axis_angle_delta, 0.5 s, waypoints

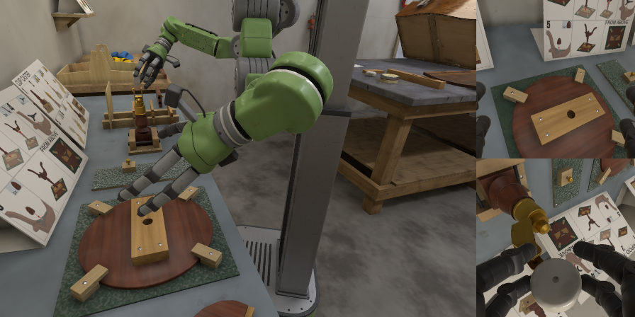R 512 -96 247, 25 73 -64, -36 68 63, 33, tips 18 -25 147, 18 25 147, -18 30 147, -18 -30 147. L 209 493 252, 80 -13 -58, -1 -98 21, 126, tips 18 74 147, 18 -74 147, -18 -74 147, -18 74 147. Base. Camera 27 859 484, 11 -87 -48, -99 -15 4

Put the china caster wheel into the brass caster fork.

right position: 0.1 -0.1 -2.2; rotation: 0.14 -0.11 -0.98 0.6; thumb: 0.0 0.0 0.0; index: 0.0 0.1 0.0; middle: 0.0 -3.9 -1.6; ring: 0.0 4.0 -1.7
left position: 0.0 0.1 0.0; rotation: -0.10 -0.99 0.00 0.1
base: 0.0 0.0 0.0
